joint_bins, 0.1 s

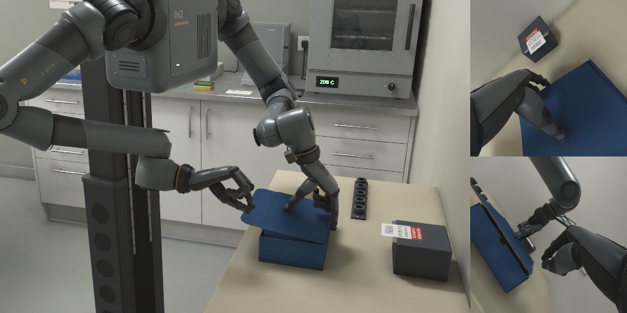R joints -31 60 -43 139 96 37 -93, 346 -146 128, 75 3 -66, 57 48 67, 0, tips 17 39 124, 24 51 125, 6 43 75, -13 40 67. L joints 31 21 -67 100 16 -93 90, 454 -17 72, -27 -5 -96, -92 -29 28, 68, tips 17 10 123, 29 -104 124, 6 -43 75, -13 -40 67. Torso joints 850. Base. Camera 757 -1067 613, -41 85 -35, 90 44 1

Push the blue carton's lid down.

127 119 125 129 137 131 124 0 128 128 128 128 128 128 128 128 128 128 128 128 128 128 128 128 128 128 128 178 128 128 128 128 128 128 128 128 128 128 128 128 128 128 128 128
